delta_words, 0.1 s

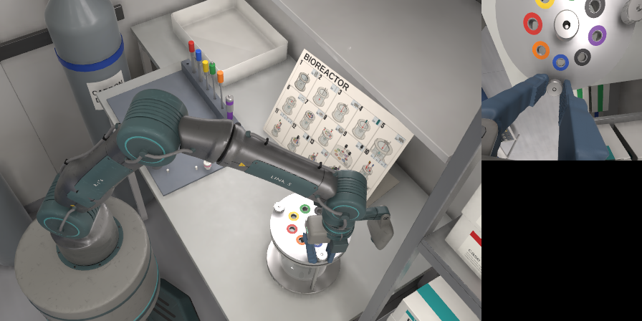R 197 1015 498, 0 100 1, 100 0 9, 24. Base. Camera 1223, 0 80 60, 100 0 0

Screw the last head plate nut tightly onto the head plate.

R right 1 away 1 ccw 5 open 10 B500500500
